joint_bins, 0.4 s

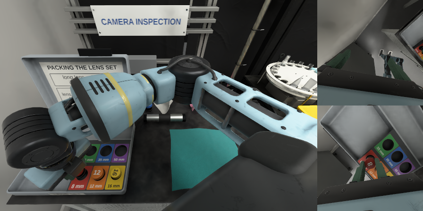R joints 118 3 -89 101 77 -86 65, 430 93 80, 18 11 -98, 54 -84 0, 28. L joints 23 109 27 104 114 -103 22, 399 474 283, 0 0 -100, 0 -100 0, 110. Torso joints 361. Base. Head -30 45. Camera 201 -40 464, 61 -35 -71, -50 -87 0

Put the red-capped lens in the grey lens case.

125 127 125 126 124 130 127 55 128 128 128 128 128 128 128 255 128 128 128 128 128 128
